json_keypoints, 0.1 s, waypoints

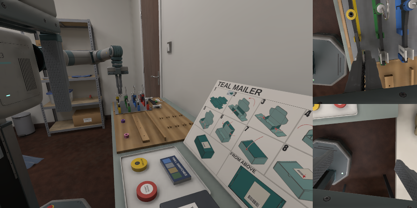R 456 -392 277, 0 0 -100, 0 -100 0, 128. L 417 410 147, 0 0 -100, 97 24 0, 3. Base. Camera 612 -589 352, 5 96 -29, 100 -6 -3
{"right": {"points": [456.5, -392.3, 397.0, 456.2, -318.0, 277.2, 456.3, -466.0, 276.8]}, "left": {"points": [416.3, 410.2, 266.8, 427.9, 412.5, 146.8, 405.4, 407.0, 146.7]}, "base": [0.0, 0.0, 0.000]}

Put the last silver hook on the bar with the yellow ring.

{"right": {"points": [456.5, -392.7, 396.8, 456.4, -318.5, 276.9, 456.4, -466.5, 276.7]}, "left": {"points": [399.6, 451.5, 271.4, 409.5, 453.8, 151.4, 390.0, 448.7, 151.4]}, "base": [0.0, -0.1, 0.000]}
